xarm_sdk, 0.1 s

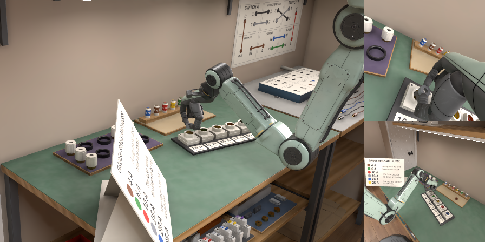R 588 -78 66, 0 0 -100, 84 -54 0, 10, tips 23 36 128, 24 75 131, 8 54 76, -13 52 68. Base. Camera -130 1282 723, 45 -81 -38, -86 -51 8
arm.set_servo_cartesian([588.5, -77.9, 65.6, 180.0, 0.2, 57.2])
arm.set_gripper_position(72)
arm.move_thumb(22.5, 35.7, 128.4)
arm.move_index(24.0, 74.9, 130.7)
arm.move_middle(8.2, 54.2, 76.0)
arm.move_ring(-13.3, 52.0, 67.8)
base.move(0.0, 0.0, 0.0)

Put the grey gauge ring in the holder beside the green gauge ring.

arm.set_servo_cartesian([588.0, -77.6, 62.1, 180.1, 0.1, 57.2])
arm.set_gripper_position(0)
arm.move_thumb(22.8, 40.6, 126.4)
arm.move_index(25.1, 68.7, 128.2)
arm.move_middle(8.2, 53.8, 76.2)
arm.move_ring(-13.3, 52.1, 67.8)
